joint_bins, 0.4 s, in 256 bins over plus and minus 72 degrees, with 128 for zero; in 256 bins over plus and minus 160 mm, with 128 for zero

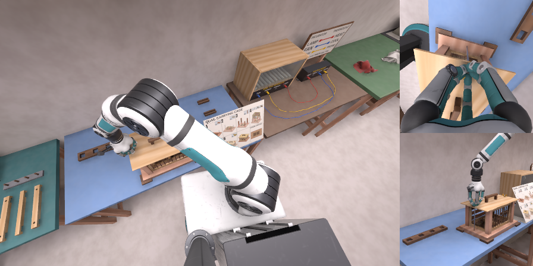R joints -54 49 88 0 42 80, 407 485 222, 1 0 -100, 90 -43 0, 8, tips 0 -6 147, 9 -4 146, 10 10 145, -6 14 145, -9 0 147. Torso joints 893. Base. Camera 6 175 1004, 49 -10 -87, -19 -98 0

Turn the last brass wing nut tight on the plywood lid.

128 129 126 128 129 197 0 128 128 128 128 128 128 128 129 129 127 128 129 128 128 128 128 128 128 128
